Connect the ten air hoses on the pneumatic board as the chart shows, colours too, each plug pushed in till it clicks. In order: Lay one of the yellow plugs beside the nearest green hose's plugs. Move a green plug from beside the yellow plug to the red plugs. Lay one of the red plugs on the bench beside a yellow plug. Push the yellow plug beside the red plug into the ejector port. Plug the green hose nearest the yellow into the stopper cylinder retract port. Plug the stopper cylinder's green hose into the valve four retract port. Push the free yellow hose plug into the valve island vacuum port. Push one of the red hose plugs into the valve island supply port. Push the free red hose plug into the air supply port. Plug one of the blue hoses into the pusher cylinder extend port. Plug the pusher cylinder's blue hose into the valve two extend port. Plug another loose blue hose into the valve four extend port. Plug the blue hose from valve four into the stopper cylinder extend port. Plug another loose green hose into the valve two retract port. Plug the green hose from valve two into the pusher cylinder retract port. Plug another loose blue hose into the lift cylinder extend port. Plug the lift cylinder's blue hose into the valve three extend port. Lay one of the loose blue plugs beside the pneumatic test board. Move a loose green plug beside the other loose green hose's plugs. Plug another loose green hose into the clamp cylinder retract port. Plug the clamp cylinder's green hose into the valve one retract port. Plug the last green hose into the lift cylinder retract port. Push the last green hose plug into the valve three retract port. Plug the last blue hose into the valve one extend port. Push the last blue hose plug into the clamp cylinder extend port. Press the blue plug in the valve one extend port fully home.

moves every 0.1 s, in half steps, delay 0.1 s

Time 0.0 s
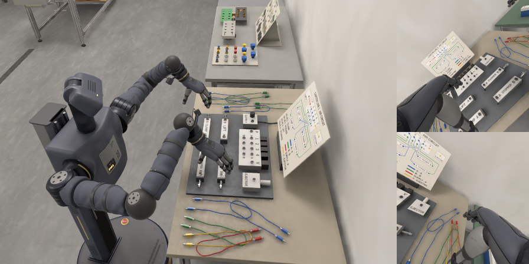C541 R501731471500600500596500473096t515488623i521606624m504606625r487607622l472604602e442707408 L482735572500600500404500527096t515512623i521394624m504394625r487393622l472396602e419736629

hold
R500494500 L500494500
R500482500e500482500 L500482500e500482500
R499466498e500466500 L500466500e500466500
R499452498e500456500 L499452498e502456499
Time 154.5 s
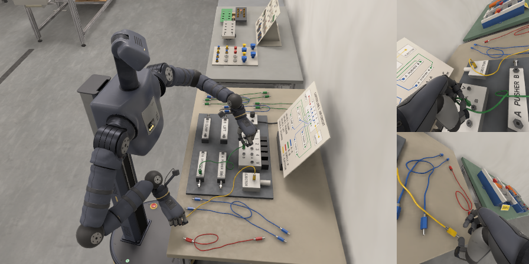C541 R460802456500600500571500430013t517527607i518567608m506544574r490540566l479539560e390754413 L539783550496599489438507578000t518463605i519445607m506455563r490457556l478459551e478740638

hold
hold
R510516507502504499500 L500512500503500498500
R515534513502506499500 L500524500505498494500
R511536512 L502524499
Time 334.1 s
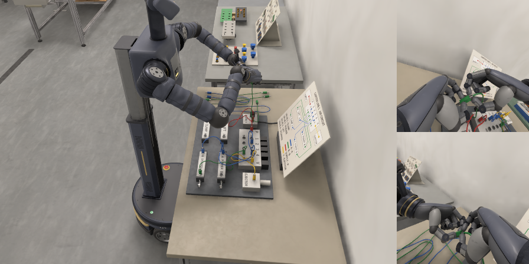C541 R558755647506590543590477537000t518535606i519557608m506544573r490540566l479539559e507732541 L557759647492530405400503509002t518466606i518443609m506455564r490458557l478459551e478718740

Rm500500497r500500497l501500497
Rm500500497r500500497l501500498
Rm500500497r500500497l500500498
Rm500500497r500500497l500500498
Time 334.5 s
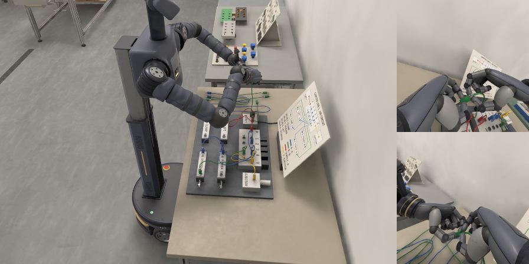C541 R558755647506590543590476537000t518536606i518557608m507544569r490540561l479539555e507732541 L557759647492530405400502509002t518466606i518443609m506455564r490458557l478459551e478718740

hold
Rm500500497r500501497l500501498
hold
Lt500495498i501506497
Rm500500497r499501499l500501498 Lt500499500i500501500
Lt500501500i500499500
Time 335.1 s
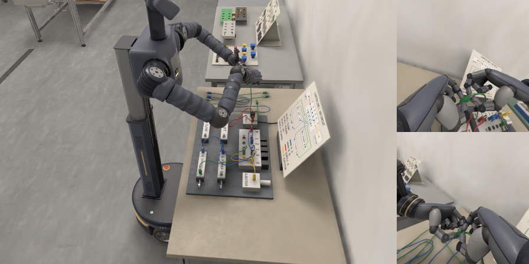C541 R558755647506590543590476537000t518536606i518557608m507544566r490541558l479540552e507732541 L557759647492530405400502509002t518466607i518443609m506455564r490458557l478459551e478718740

Lt501503501i500497500
Rm500501498r500501499l500501500 Lt500504499i499496499
Lt500507500i499491499m500501502r500501502l500500501
Lt499504499i499493499m500501505l500501503
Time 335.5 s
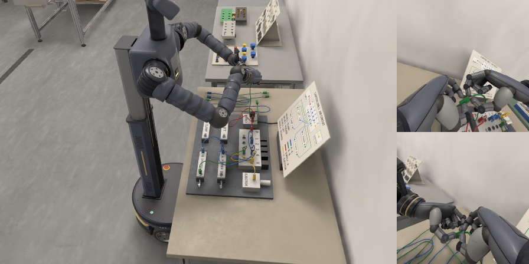C541 R557756647506590543590477537000t518536605i518557608m507545564r490542557l478541551e507732541 L557759647492530405400503509007t518469607i518441609m506455564r490458557l478459551e478718740

Lt500501500m500500506r500502506
L499498506t500499500m500500506r500500504l501502505
L502494519m500501505r500500503l501500503
L504488542m500501504r500500502l500500503
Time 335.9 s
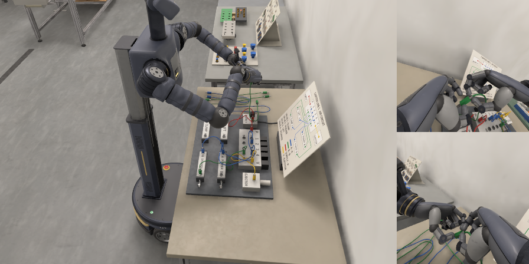C541 R557756647506590543590477537000t518536605i518557608m507545563r490542556l478542551e507732541 L557758648492530405400502509013t518473607i517434608m506456571r490459562l478461556e478718740

L505480569502498499500r500500502l500500502
R498500491 L497484572513494498500r500500502
R494502472e495496471 L483502543532484493500r500500502l501500501
R487504447e488498448 L475520514547478492500l501500501
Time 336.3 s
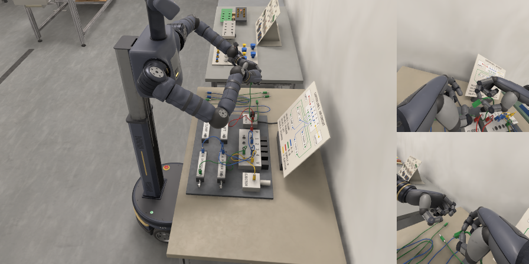C541 R557756646506590543590477537000t518536605i518557608m507545563r490542556l478542551e506732540 L558756662496537407400504505012t518472607i517433608m506457574r490459564l478461558e475708744

R483506422e477502427 L473532498554478494500
R480510405e466502413 L482538496555480496500r500501501e481512502
R477512394e456496403 L501544502556482498500e492542493
R475512391e447492397 L523554510557488499500e511566484
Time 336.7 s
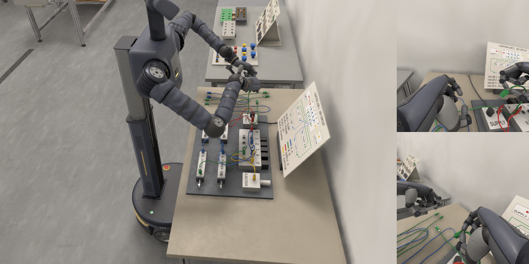C541 R554757631506590543590476537000t518536605i518557608m507545563r490542556l478542551e502732525 L554763663511566426401508493012t518472607i517433608m506457574r490459566l479461559e470702746

R475514388e441484399 L543564520558498504500e528580474
R476514390 L556572528554508509500e543576465
R479512400 L560576532548518514500
R481510419 L555582533540522513500
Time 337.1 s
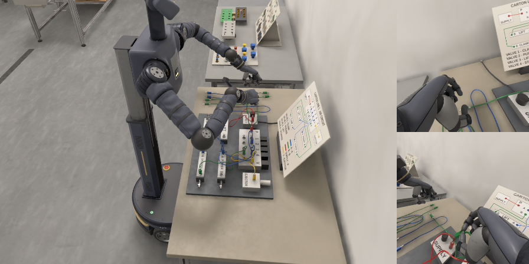C541 R548760604506590543590476537000t518536605i518557608m507545563r490542556l478542551e489729504 L564780669508593463400507496012t518472607i517433608m506457574r490460566l479461559e475718740

R486508442 L543586527530518510500
R492504463 L527584519521512504500
L513568510511508502500
R499500496 L504544505
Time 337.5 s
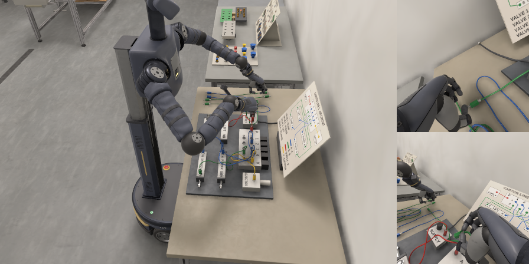C541 R546762592506590543590476537000t518536605i518557608m507545563r490542556l478542551e480725493 L571798675498598482400500509012t518472607i517433608m506457574r490460566l479461559e485728732

L501520502502500499500
hold
hold
hold
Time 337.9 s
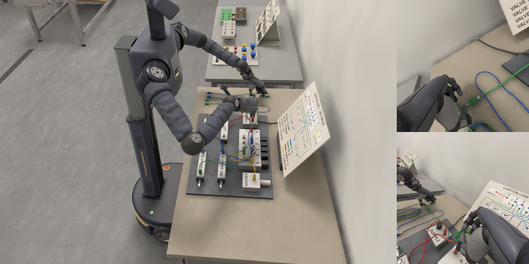C541 R546762592506590543590477537000t518536605i518557608m507545563r490542556l478542551e479725493 L572802675498598483400500510012t518472607i517433608m506457574r490460566l479461559e485731730

hold
hold
hold
hold
L498514487500494500500
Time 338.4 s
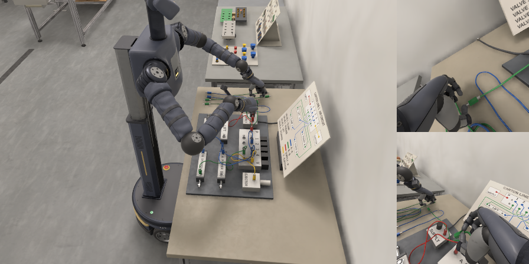C541 R546762592506590543590477537000t518536605i518557608m507545563r490542556l478542551e480725493 L572802675498598483400500510012t518472607i517433608m506457574r490460566l479461559e485731730

L496530475500490500500
L495536481500492500500
L498528494
L500518500
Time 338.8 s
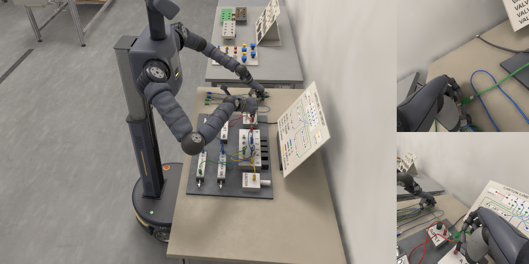C541 R546762592506590543590477537000t518536605i518557608m507545563r490542556l478542551e480725493 L571808672499598482400500505012t518472607i517433608m506457574r490460566l479461559e485736727

L500510500
L500506500
hold
hold
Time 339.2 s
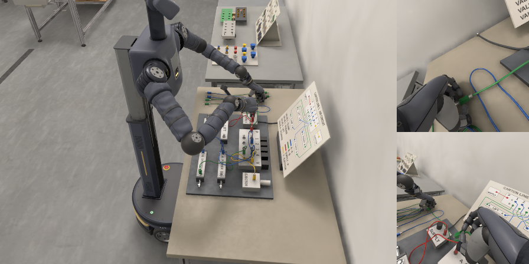C541 R546762592506590543590477537000t518536605i518557608m507545563r490542556l478542551e480725493 L571810672499598482400500505012t518472607i517433608m506457574r490460566l479461559e485737726

Lt500496500i501504500
Lt500495500i501505500
Li501505500
Li500505500
Lt500499500i500505500
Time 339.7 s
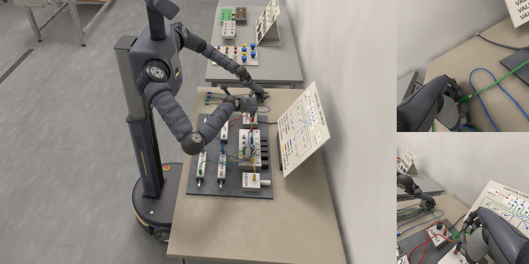C541 R546762592506590543590477537000t518536605i518557608m507545563r490542556l478542551e480725493 L571810672499598482400500505006t518468607i518438608m506457574r490460566l479461559e485737726

Lt499498500i500505500
Lt500501499i500501499
Lt501497497i501504497m500500499r500499498l500500499
Lt501494496i501506496m500500497r500500497l500500497
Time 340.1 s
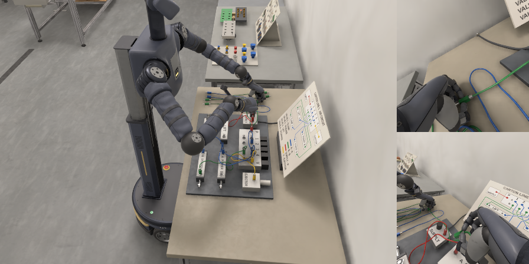C541 R546762592506590543590477537000t518536605i518557608m507545563r490542556l478542551e480725493 L571810672499598482400500505004t517468607i518441609m506457574r490460566l479461559e485737726

Lt501492496i502507496r500500497
L500498500t500492497i501508497m500500497r500500497l501499497
L500492500m500500497r500500497
L500484500m500500497r500500497l501499498
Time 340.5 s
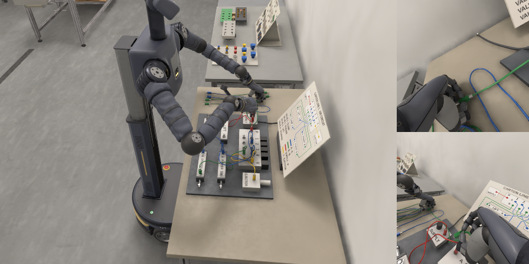C541 R546762592506590543590477537000t518536605i518557608m507545563r490542556l478542551e480725493 L571810672499598482400500505002t518466605i519442607m506456571r490460563l479461556e485737726

L500472500m500500497r500500497l500500498
L500464500m500500497l500500498
L500462500m500500497r500499497l500500498
L500466500
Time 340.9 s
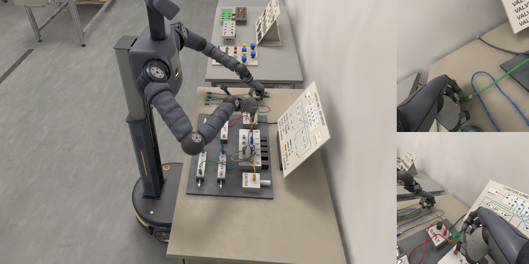C541 R546762592506590543590477537000t518536605i518557608m507545563r490542556l478542551e480725493 L571806672499598482400500505001t518466606i518443608m506456567r490460560l479460554e485735728

L500478500i502508495m500499498l500499498
L500490500
Lm500499498r500499499
L500498500
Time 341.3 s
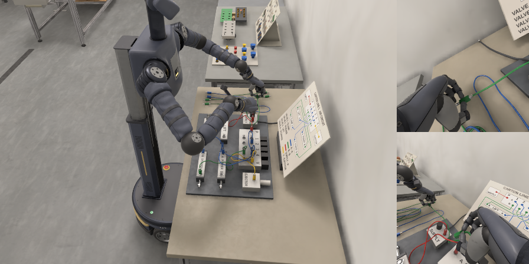C541 R546762592506590543590477537000t518536605i518557608m507545563r490542556l478542551e480725493 L571800672499598482400500505002t518466606i519443608m506456564r490459557l478459551e485733729

hold
Lr500498499
hold
L500496500
R501504492495494504500 L499476498
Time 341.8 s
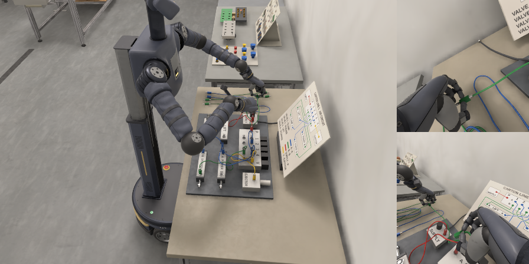C541 R546762592506590543590477537000t518536605i518557608m507545563r490542556l478542551e480725493 L571800672499598482400500505002t518466606i519443608m506455563r490457556l478458551e485733729

R501510482490488507500 L496452495494500499500
R502510473485478507500 L489430486478500501500
R502508466481468505500 L482418473462502503500
R501498464480462500500 L476424465450502503500e484446535
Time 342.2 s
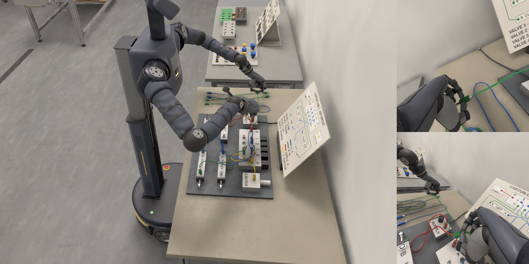C541 R546763589498593537587483547000t518536605i518557608m507545563r490542556l478542551e482719492 L570790670499597476400500505002t518466606i519443608m506455563r490457556l478458551e484728733

R495492466479458496500 L473436461442502504500
R489488458480454493500 L471446459441502505500
R485490451484452492500 L474450459442502504500
R482518451487456492500 L477454463448502504500
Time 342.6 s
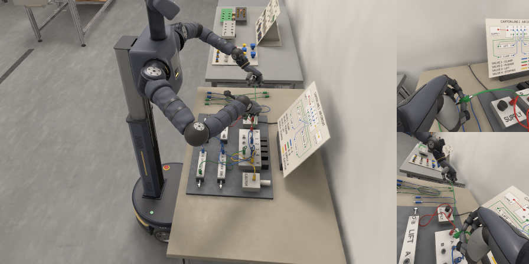C541 R544762579492598519564491576000t518536605i518557608m507545563r490542556l478542551e484709489 L564773659496577436400500507002t518466606i519443608m506455563r490457556l478458551e480718739

R483548455488460491500 L479460466452500504500
R489574468492472493500 L481460465452500504500
R495584484495486496500e496532508 L481462465454500505500
R496572495499494498500e504524512 L484468472461500505500
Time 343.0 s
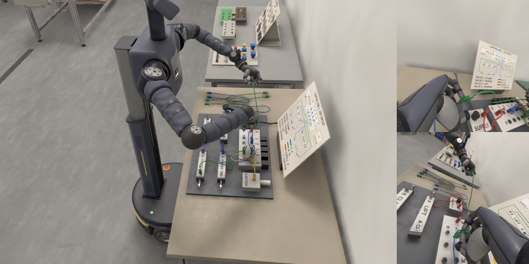C541 R541774570493599510543493590000t518536605i518557608m507545563r490542556l478542551e481711488 L559763651494549413400500507002t518466606i519443608m506455563r490457556l478458551e476720740

R499550498e502518509 L488478481472502503500
R500526500e501512504 L494488489486502501500
Re501504502
hold
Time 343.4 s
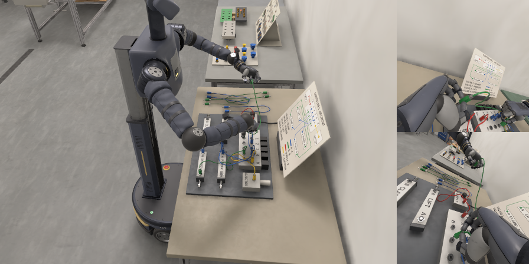C541 R541783570494599510542493591000t518536605i518557608m507545563r490542556l478542551e481716490 L557759647493534406400499508002t518466606i519443608m506455563r490457556l478458551e470730736

hold
hold
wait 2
R498512501492502483500
R497524502487502470500
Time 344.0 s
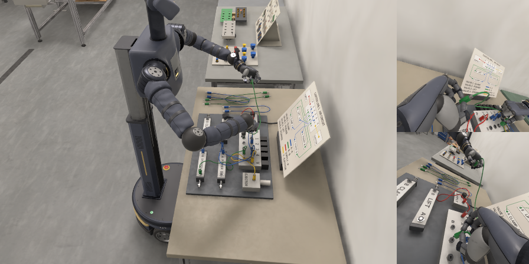C541 R541783570494599510542493591000t518536605i518557608m507545563r490542556l478542551e481716490 L557759647492534406400499508002t518466606i519443608m506455563r490457556l478458551e470730736

R497522502491502479500
R498516501
R500512500
R500512500
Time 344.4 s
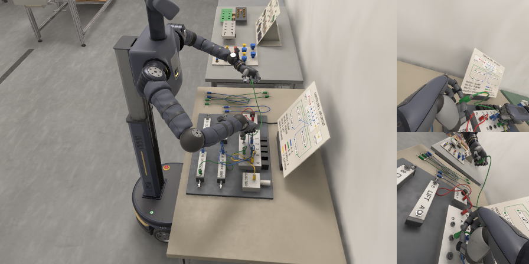C541 R541787570508600504542493590000t518536605i518557608m507545563r490542556l478542551e479716489 L557759647492534406400499508002t518466606i519443608m506455563r490457556l478458551e470730736

R500510500
R500510500
R500512500
R499516498
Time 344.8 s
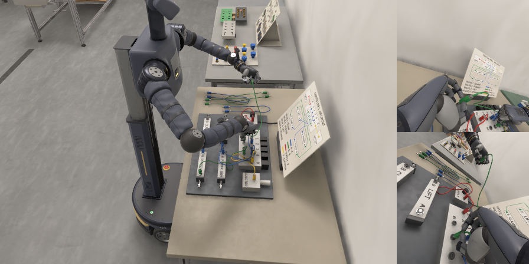C541 R542789570508600504542493590000t518536605i518557608m507545563r490542556l478542551e480717489 L557759647492534406400499508002t518466606i519443608m506455563r490457556l478458551e470730736

R499514498500500500500
hold
hold
R498514497
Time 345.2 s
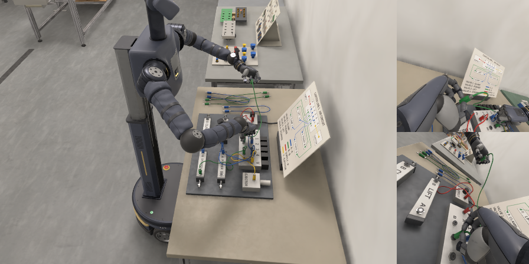C541 R542790570509600504542493590000t518536605i518557608m507545563r490542556l478542551e479718490 L557759647492534406400499508002t518466606i519443608m506455563r490457556l478458551e470730736

R499520496 L500500500
R499526496 Lt501493497
R498532494
R496536495
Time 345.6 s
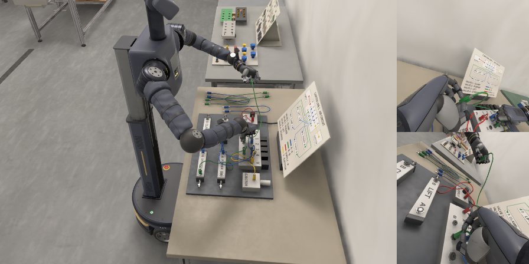C541 R542791570509599504542492590000t518536604i518557608m507545563r490542556l478542551e479719490 L557759647492534406400499508002t518466606i519443608m506455563r490457556l478458551e470730736

R496538495
R498538494
hold
R497538492
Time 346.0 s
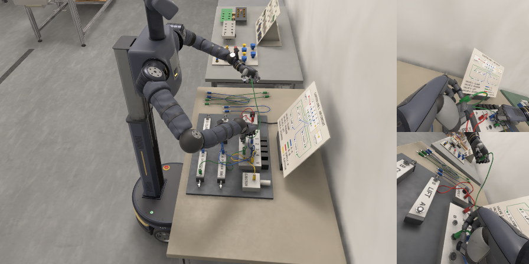C541 R542791570510599505542491590000t518537602i518558607m507545563r490542556l478542551e479719490 L556758647492534406400500508002t519466606i519443608m506455563r490457556l478458551e470730736

hold
R495536494
R494536495
R495536496
hold
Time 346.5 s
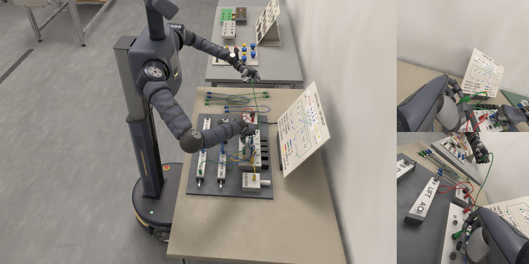C541 R542791570510599505542491590000t518537602i518558607m507545563r490542556l478542551e479719490 L556758647493534406400499508002t519466606i519443608m506455563r490457556l478458551e470730736

R498528497
R498518497
R498510497
R496506498
R496506498
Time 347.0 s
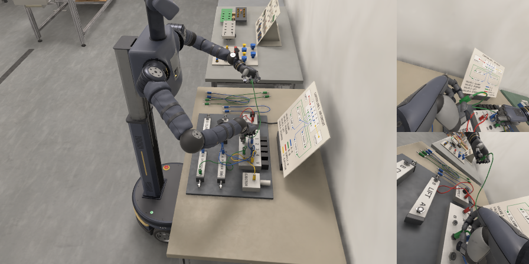C541 R542791570509600504542492590000t518536603i518557608m507545563r490542556l478542551e479719490 L557759647492534406400499508002t519466606i519443608m506455563r490457556l478458551e470730736

R499506498
hold
hold
R499514498
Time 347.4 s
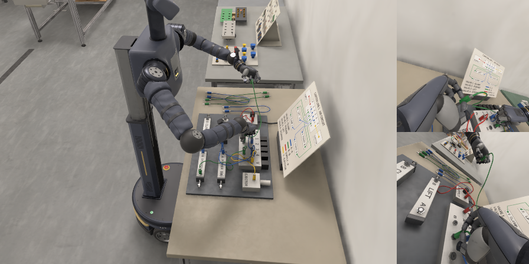C541 R542791570509600504542493590000t518537604i518557608m507545563r490542556l478542551e479719490 L557759647492534406400499508002t519466606i519443608m506455563r490457556l478458551e470730736

R498522497
R496530495
R498536494
R497540492
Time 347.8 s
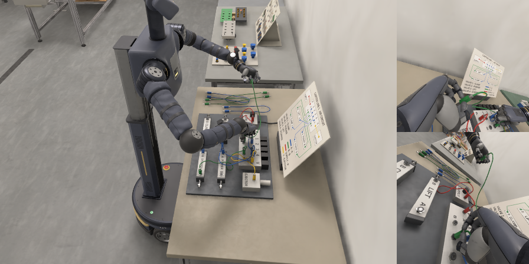C541 R542791570510599505542492590000t518537603i518558608m507545563r490542556l478542551e479719490 L556758647492534406400499508002t519466606i519443608m506455563r490457556l478458551e470730736

R497540490
R497540490
R498540491
hold
R500540493
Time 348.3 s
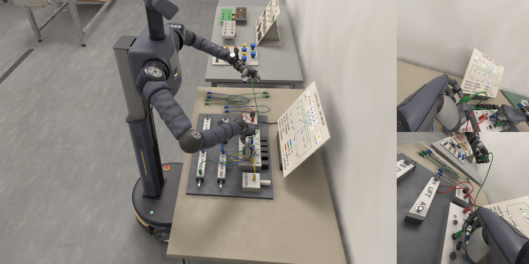C541 R542792570510599505542491590000t518537602i518558607m507545563r490542556l478542551e479719490 L556758647493534406400500508002t519466606i519443608m506455563r490457556l478458551e470730736

R501540494
R500540497
R499540498
R497540500
hold
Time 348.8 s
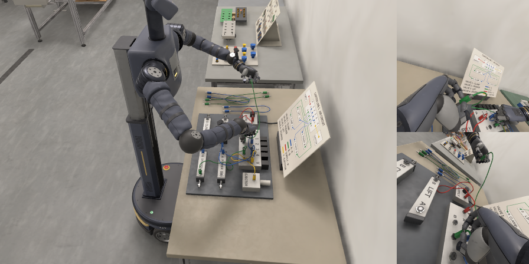C541 R542792570510599505542491590000t518537602i518558606m507545563r490542556l478542551e479720490 L556758647493534406400500508002t519466606i519443608m506455563r490457556l478458551e470730736

R494540499
hold
R493540498
hold
R494540495
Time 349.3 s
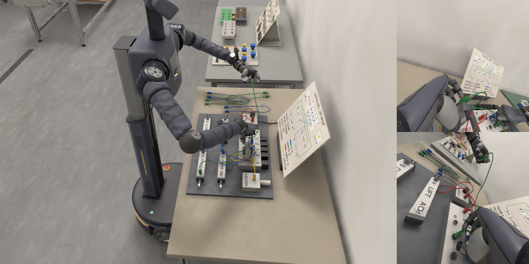C541 R542792570510599505542491590000t518537602i518558606m507545563r490542556l478542551e479720490 L556758647493534406400500508002t519466606i519443608m506455563r490457556l478458551e470730736

hold
R494538492
R496538491
hold
R496526495
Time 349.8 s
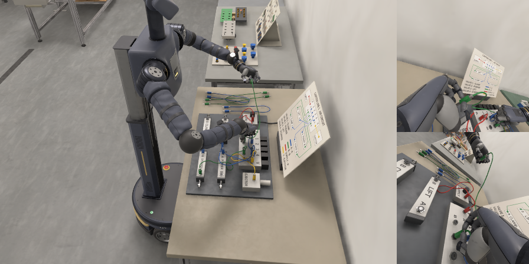C541 R542792570510599505542491590000t518537602i518558606m507545563r490542556l478542551e479720490 L556758647493534406400499508002t519466606i519443608m506455563r490457556l478458551e470730736

R499516498
R499508498
R497504500
R497504500
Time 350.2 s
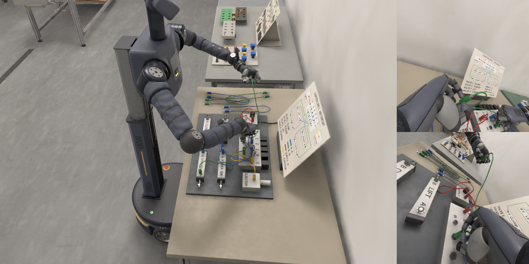C541 R542791570509600504542492590000t518537604i518557608m507545563r490542556l478542551e479719490 L557759647492534406400499508002t519466606i519443608m506455563r490457556l478458551e470730736

hold
hold
hold
R500512497
R499518496
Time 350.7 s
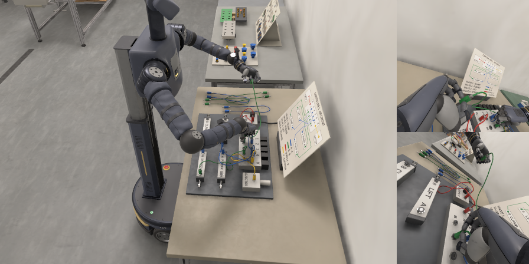C541 R542791570508600504542493590000t518537604i518557608m507545563r490542556l478542551e479719490 L557758647492534406400499508002t519466606i519443608m506455563r490457556l478458551e470730736

R499524496
R498528494e502504503
R498530494
R498532494
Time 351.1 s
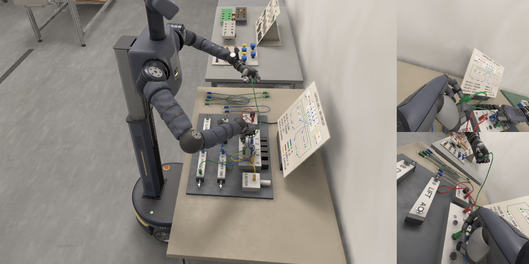C541 R542791570509599505542492590000t518537603i518558608m507545563r490542556l478542551e479719490 L556758647492534406400499508002t519466606i519443608m506455563r490457556l478458551e470730736

hold
hold
hold
R495530494
R494528492
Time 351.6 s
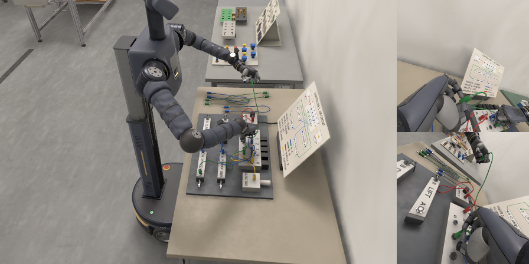C541 R542792570510599505542492590000t518537603i518558607m507545563r490542556l478542551e479719490 L556758647492534406400499508002t519466606i519443608m506455563r490457556l478458551e470730736

R493532490
R493536490
R495532494
R494534492
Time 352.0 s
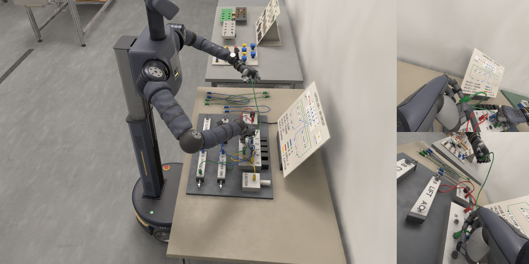C541 R542792570510599505542491590000t518537603i518558607m507545563r490542556l478542551e479719490 L557758647492534406400499508002t519466606i519443608m506455563r490457556l478458551e470730736

R494536492
R494538492
hold
R494536492
R495526494
R498516497 Lt502492497
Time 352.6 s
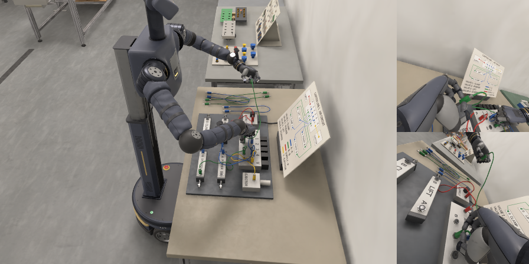C541 R542793570510599505542491590000t518537603i518558607m507545563r490542556l478542551e479719490 L556758647493534406400499508002t519466606i519443608m506455563r490457556l478458551e470730736

R499506498
R500500500
R500500500
hold
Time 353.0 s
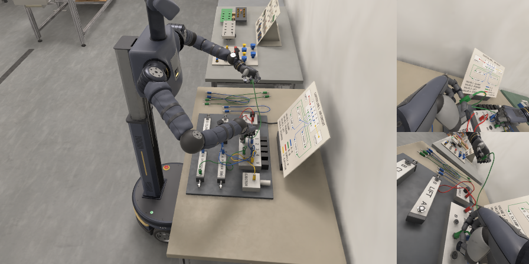C541 R542792570509600504542493590000t518536605i518557608m507545563r490542556l478542551e479719490 L557759647492534406400499508002t519466607i519443608m506455563r490457556l478458551e470730736

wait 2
Rt500505498i501494496m500499501
Rt500498500i500501498m500499505r500499504l500499501
Rt499491502i499510499m500500506l501499504
Rt499489502i498512500m500499508r500498507l501498505
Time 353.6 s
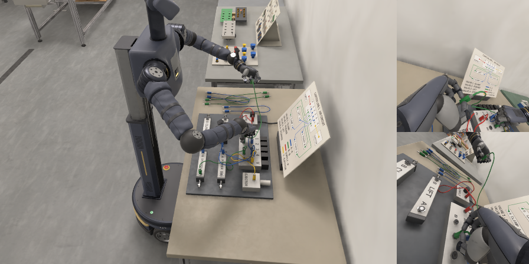C541 R542792570508600504542493590000t518536605i518557608m507545563r490542557l478542551e479719490 L557759647492534406400499508002t519466607i519443608m506455563r490457556l478458551e470730736

Rt499489503m500500505r500499506
Rt500494500m500499505r500499506
R500500500t500498499r500500505l500500502
Ri500501500
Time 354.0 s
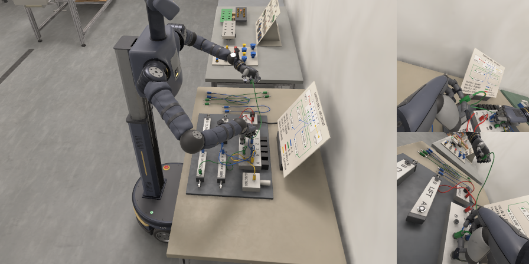C541 R542792570508600504542493590017t517524607i517569608m507544572r490540565l479540556e479719490 L557759647492534406400499508002t519466607i519443608m506455563r490457556l478458551e470730736

R500498500t499494500i499507500l500500502
R500496500
R500490500t499494500i499507499
R500484500t499491508i499512511
